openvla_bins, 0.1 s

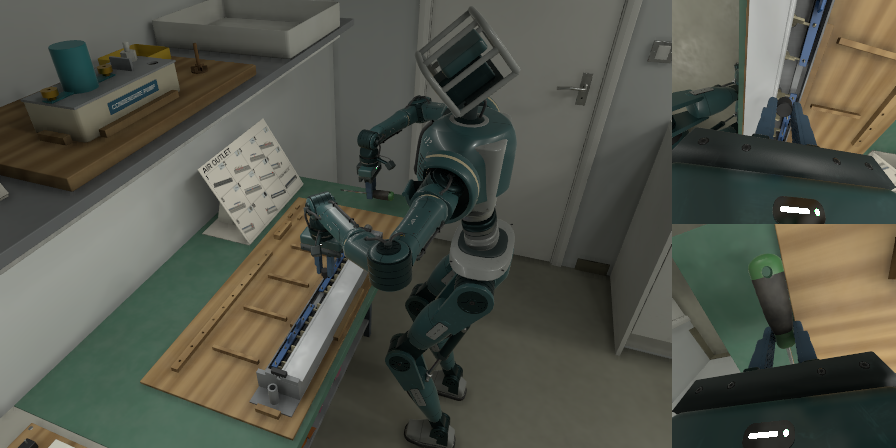R 127 -110 1762, 8 82 56, -39 55 -74, 26. L -29 124 1326, 4 81 59, -92 -20 33, 20. Base. Camera 1828, -3 -82 -58

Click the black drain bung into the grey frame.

125 134 125 128 128 128 0 121 140 112 128 128 128 0 128 128 128
